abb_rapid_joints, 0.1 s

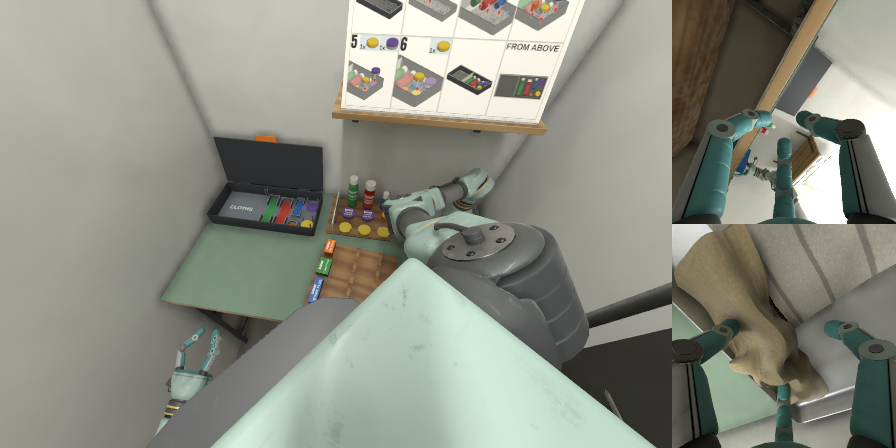R joints 42 29 104 70 -14 -107 40, 187 -693 836, 0 1 -100, -37 -93 -1, 106, tips 0 -62 146, 51 29 147, -53 31 147. L joints -1 19 -22 64 -48 55 -91, 439 110 812, 66 -75 0, 66 58 49, 33, tips 0 25 147, 21 -12 147, -22 -12 147. Torso joints 512. Base. Head -42 52. Camera 80 -52 1539, 46 -41 -79, -67 -74 0
T_ROB_R: MoveAbsJ [42.0,29.4,104.0,70.1,-13.7,-106.8,40.0], vmax, fine, tool0;
T_ROB_R: g_MoveTo 105.7;
T_ROB_R: Set_thumb [0.0,-62.5,146.4];
T_ROB_R: Set_index [50.8,29.1,146.9];
T_ROB_R: Set_middle [-53.1,31.0,146.6];
T_ROB_L: MoveAbsJ [-0.5,18.9,-22.2,63.6,-48.1,55.4,-90.9], vmax, fine, tool0;
T_ROB_L: g_MoveTo 33.4;
T_ROB_L: Set_thumb [0.0,24.7,146.8];
T_ROB_L: Set_index [21.3,-12.3,146.8];
T_ROB_L: Set_middle [-21.6,-12.1,147.1];
Set_torso [511.5];
Set_base [0.0,0.0,0.0];
Set_head [-42.0,52.0];

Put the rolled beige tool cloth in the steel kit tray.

T_ROB_R: MoveAbsJ [42.1,29.0,103.6,70.0,-13.8,-106.3,40.3], vmax, fine, tool0;
T_ROB_R: g_MoveTo 111.1;
T_ROB_R: Set_thumb [0.0,-66.7,146.1];
T_ROB_R: Set_index [53.4,31.2,146.8];
T_ROB_R: Set_middle [-53.6,30.8,146.4];
T_ROB_L: g_MoveTo 33.5;
T_ROB_L: Set_thumb [0.0,24.8,146.8];
T_ROB_L: Set_index [21.4,-12.3,146.8];
T_ROB_L: Set_middle [-21.8,-12.1,147.1];
Set_base [0.0,-0.2,0.0];
